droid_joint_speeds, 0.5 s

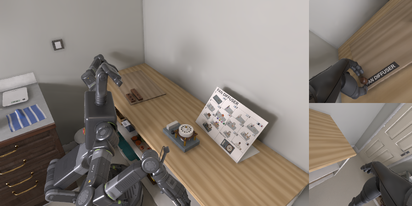R joints 119 112 -72 114 -109 97 -141, 298 -602 184, 0 0 -100, 70 -71 0, 96, tips 15 -12 123, 21 106 124, 4 106 125, -13 107 122, -28 104 102. L joints 127 109 -94 45 99 -76 -55, 198 828 35, 0 0 -100, -98 -21 0, 37, tips 15 -21 125, 23 -72 125, 6 -73 125, -10 -41 66, -21 -40 59. Torso joints 164. Base. Camera 90 -1040 1033, 22 78 -59, 96 -28 -1

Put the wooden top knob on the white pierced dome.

[0.00, 0.00, 0.00, 0.00, 0.00, 0.00, 0.00, 0.00, 0.000, 0.000, 0.000, 0.000, 0.000, 0.000, 0.000, 0.000, 0.000, 0.000, 0.000, 0.000, 0.000, 0.000, 0.000, 0.01, 0.00, -0.03, -0.01, 0.01, 0.01, -0.01, 0.79, 0.000, -0.013, 0.000, 0.000, 0.017, 0.000, 0.000, 0.013, 0.001, 0.000, 0.000, 0.000, 0.000, 0.000, 0.000, 0.000, 0.000, 0.000, 0.000]
